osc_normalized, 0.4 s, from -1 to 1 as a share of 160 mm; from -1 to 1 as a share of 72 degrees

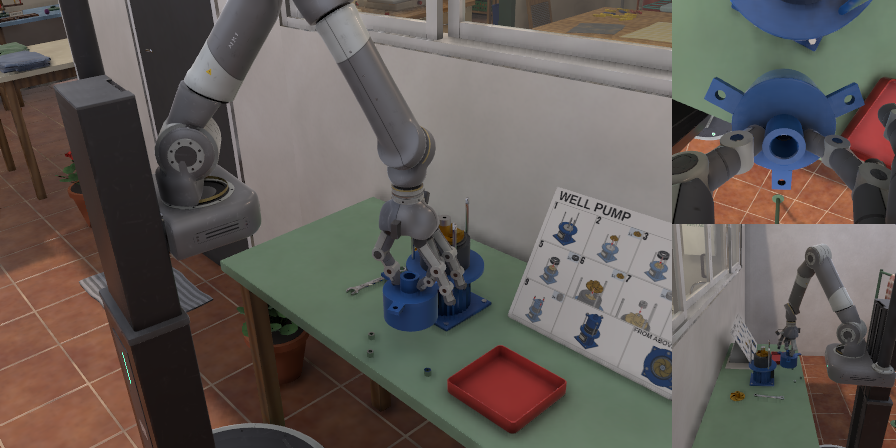R 357 -311 172, -1 0 -100, 49 -87 -1, 30, tips 0 -28 175, 30 95 176, 0 25 178, -30 95 176. Camera -330 -1245 891, 44 78 -45, 85 -53 -8

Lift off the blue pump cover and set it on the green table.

[-0.013, -0.008, -0.390, 0.000, 0.000, -0.089, 0.80, 0.000, 0.000, 0.000, 0.000, 0.000, 0.000, 0.000, 0.000, 0.000, 0.000, 0.000, 0.000]
